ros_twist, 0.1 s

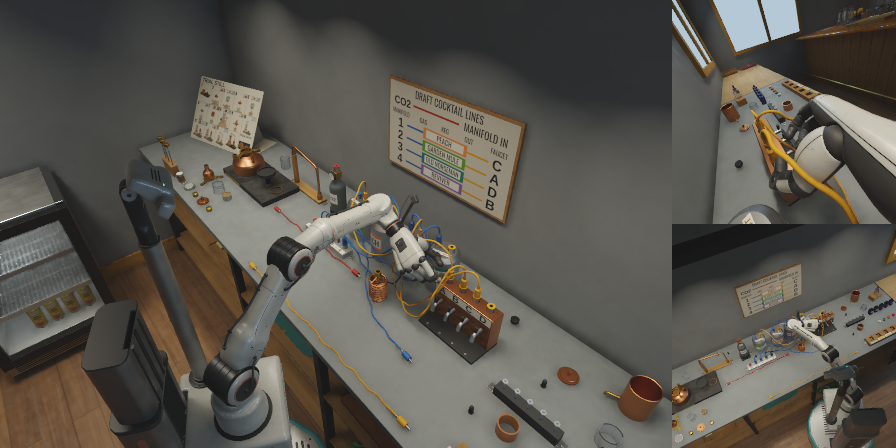R 748 208 998, 72 -26 -65, -31 -95 4, 19, tips 24 38 154, 24 97 156, 9 62 105, -14 58 94, -31 56 84. Base. Camera 251 -774 2029, 13 78 -61, 98 -21 -6

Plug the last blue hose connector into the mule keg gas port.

twist: {linear: {x: -0.079, y: -0.006, z: 0.068}, angular: {x: 0.00, y: 0.00, z: 0.00}}
gripper: {position: 0.019}
thumb: {thumb_x: 0.000, thumb_y: 0.000, thumb_z: 0.000}
index: {index_x: 0.000, index_y: 0.000, index_z: 0.000}
middle: {middle_x: 0.000, middle_y: 0.000, middle_z: 0.000}
ring: {ring_x: 0.000, ring_y: 0.000, ring_z: 0.000}
little: {little_x: 0.000, little_y: 0.000, little_z: 0.000}
cmd_vel: {linear: {x: 0.000, y: 0.000}, angular: {z: 0.00}}
